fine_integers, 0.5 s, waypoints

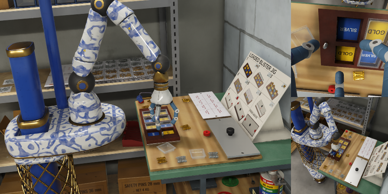R 376 -118 91, -3 -4 -100, 44 90 -5, 77, tips 0 -46 147, 40 24 146, -41 24 147. Base. Camera 195 -1430 766, 8 92 -39, 99 -12 -6
37620,-11804,9123,-7048,-30373,787,7748,0,-4648,14671,4042,2366,14632,-4057,2354,14681,0,0,0

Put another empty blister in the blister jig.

42313,-20379,9024,-15954,-26157,1758,7809,0,-4673,14674,4068,2391,14635,-4083,2378,14684,-5,1,-1
